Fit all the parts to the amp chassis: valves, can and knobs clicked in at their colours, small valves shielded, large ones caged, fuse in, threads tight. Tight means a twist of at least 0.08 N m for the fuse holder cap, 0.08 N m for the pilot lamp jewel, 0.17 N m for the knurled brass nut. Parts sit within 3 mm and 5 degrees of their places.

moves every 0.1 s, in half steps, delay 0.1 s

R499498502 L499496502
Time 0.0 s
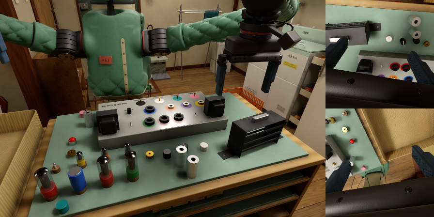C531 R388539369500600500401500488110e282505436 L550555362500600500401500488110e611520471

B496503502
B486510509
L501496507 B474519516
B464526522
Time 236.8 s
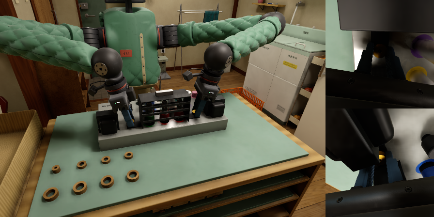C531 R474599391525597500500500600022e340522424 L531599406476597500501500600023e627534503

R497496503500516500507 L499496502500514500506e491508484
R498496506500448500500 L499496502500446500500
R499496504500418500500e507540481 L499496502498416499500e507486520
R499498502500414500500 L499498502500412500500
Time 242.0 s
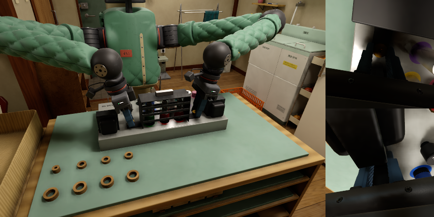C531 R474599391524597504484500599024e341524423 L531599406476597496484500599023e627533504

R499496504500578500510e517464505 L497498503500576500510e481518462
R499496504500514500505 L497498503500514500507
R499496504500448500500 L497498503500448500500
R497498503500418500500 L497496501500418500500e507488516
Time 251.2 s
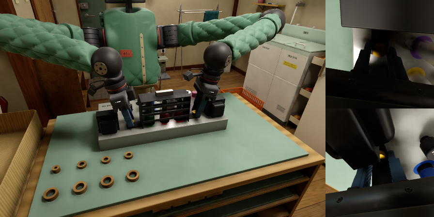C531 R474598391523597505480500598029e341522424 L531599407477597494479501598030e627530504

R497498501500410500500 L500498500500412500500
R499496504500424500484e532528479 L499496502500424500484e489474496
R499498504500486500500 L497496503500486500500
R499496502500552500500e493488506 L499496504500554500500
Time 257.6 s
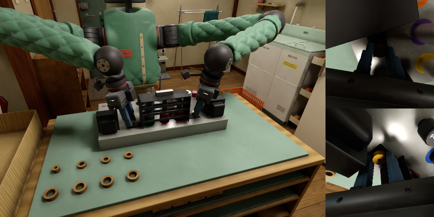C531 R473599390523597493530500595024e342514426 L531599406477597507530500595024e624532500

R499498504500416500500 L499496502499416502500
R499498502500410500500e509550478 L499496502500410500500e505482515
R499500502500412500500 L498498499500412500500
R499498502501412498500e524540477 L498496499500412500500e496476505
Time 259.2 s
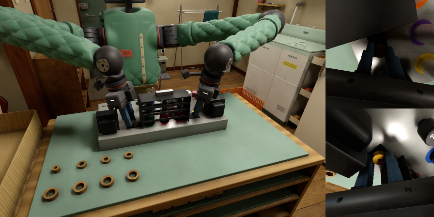C531 R473599391523597493531500595022e342513426 L531599407477597507530501595022e624533500

R500498504500418500500 L501498503500418500500e506482517
R499496502500410500500 L500498500500410500500
R497496501500410500500e518544477 L497494501500410500500
R497498501500412500500 L497496501500412500500
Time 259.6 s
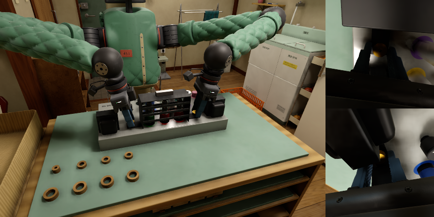C531 R474598391523597505479500598029e341521424 L531599406476597494479501598029e626529505

R499496504501412498500e529536475 L499496502500410500500e491472501
R499498504501426498485 L500496500500426500485
R499498502500486500500 L499496502500486500500e494500489
R500498500499552502500 L499498502500552500500
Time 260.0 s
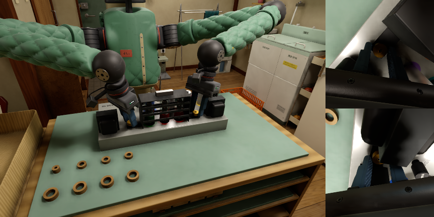C531 R473598391516597518425500567029e345527420 L531599406484597481425501567028e625522507

R499496502500582500500e488476513 L499498502500584500500e501534481
R499496502500590500500 L499498502500592500500
R497496501499588502500 L499498502500588500500e491534468
R499496502499590502500 L499498502500590500500
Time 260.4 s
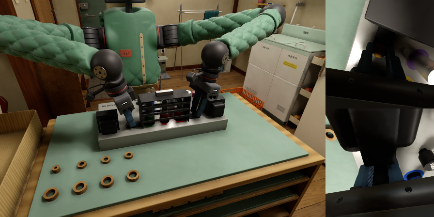C531 R474599391523597508467500594024e342522423 L531599406477597492467500594024e626527505

R499496502500590500500e513460510 L499498502498590499500e483526461
R499496504498582499500 L499498502500582500500
R499496504500552500500 L499498502500552500500
R499496504500516500500 L499498502500518500500
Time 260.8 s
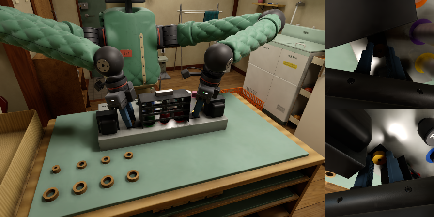C531 R474599390523597492532500595024e343513427 L531599407477597508532500595024e624532500

hold
R499496504500500500500
R499496504500494500510 L501498503498494499510
R500496504500462500505 L499498502498462499505e502496505
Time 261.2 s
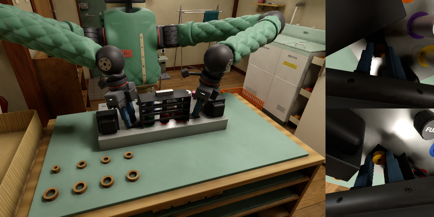C531 R474599390522597490539500592024e343512427 L531599407478597509539500592024e624533499

R500496504500430500500 L499498502500428500500
R499498504500416500500e502550479 L499496502499414502500e506484517
R497496501500412500500 L500498500500412500500
R499496502500412500500 L500496500500414500500e500476511
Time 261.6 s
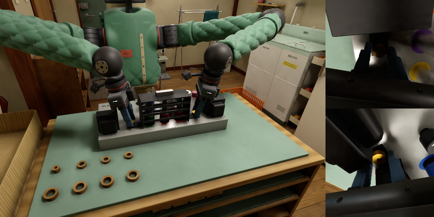C531 R474599391524597501496500600029e341518425 L531599407476597498495501600029e626530503

R497500501500412500500 L497496501499412502500
R499498504500410500500e531536476 L499496502499412502500e491474501
R499498504500422500485 L499498502500424500485
R499496502500486500500 L499496502500486500500
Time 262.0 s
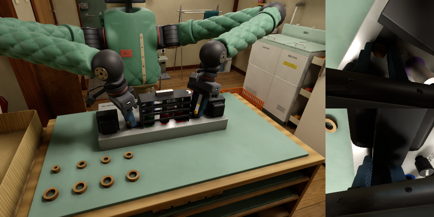C531 R473599391518597516435500576029e344526421 L531599406482597484435500576029e626523507

R499498502500554500500e496490505 L499496502500552500500e500524485
R499498502500584500500 L499498502500582500500
R497498501500590500500e490472513 L499498502500590500500e496536473
R497498501500590500500 L499498502501590498500
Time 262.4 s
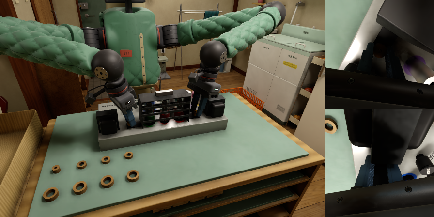C531 R474598391521597512452500588022e343524422 L531599406479597488451501587022e626525506

R497498501500592500500e506462511 L499498502501590498500e487530462
R497498501500590500500 L499498502500590500500
R499498504500578500510 L499498502500578500510e483522463
R499498504500516500507 L499498502500514500507
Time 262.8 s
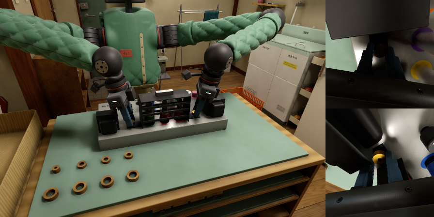C531 R474598391524597498508500600022e342515426 L531599406476597502508500600022e625531501

R499498504500450500500e503532486 L499498502500448500500e503494508
R499498504500418500500 L499496502500418500500
R499496504500412500500 L499494502498412499500e504478517
R499498504500414500500 L499498502500412500500
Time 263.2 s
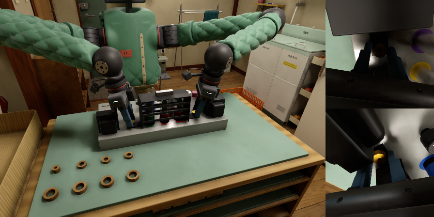C531 R474598391524597501496500600029e341518425 L531599407476597499496500600029e626530503

R499498502500412500500e525542476 L499496502500412500500e496476505
R497498501500410500500 L500496500500412500500
R499498504500424500485 L500496500499426502485e489474496
R499498502500486500500 L497498501499486502500
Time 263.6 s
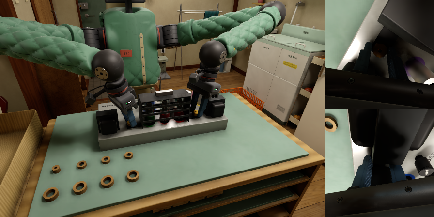C531 R473598391518597516435500576029e344526421 L531599406482597484435501576029e626523507

R500496500500554500500e495484507 L497496503500552500500
R499496502500584500500 L499496502501582498500
R497496501500590500500 L497496501500590500500e497534475
R497496501500588500500 L497496501500588500500
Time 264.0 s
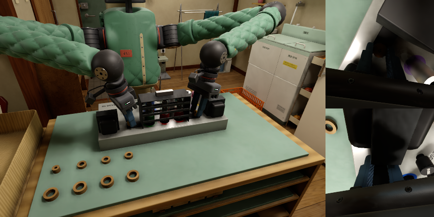C531 R473599391521597512453500588024e343523422 L531599406479597488452500588024e626525506

R499496502500590500500e506462511 L499496502498590499500
R499496502500590500500 L499496502498590499500
R497496503500586500500 L499496504498584499500e482524460
R497496503500554500500 L499496504500552500500
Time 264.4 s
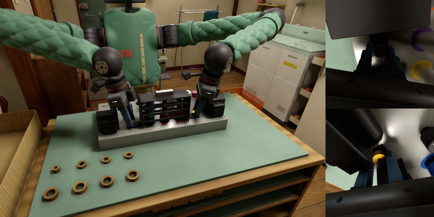C531 R474599391524597496516500599023e342515426 L531599407476597504517500599024e625531501

hold
L499496502500504500500
hold
hold
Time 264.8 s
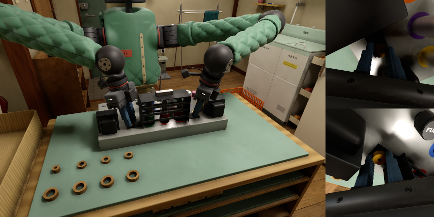C531 R474599390522597491538500593022e343511427 L531599407478597509538500592024e624532499

L499496502500482500510
L499496502500462500505e502496505
R499496504500502500500 L499496502500452500500
L499496502500452500500
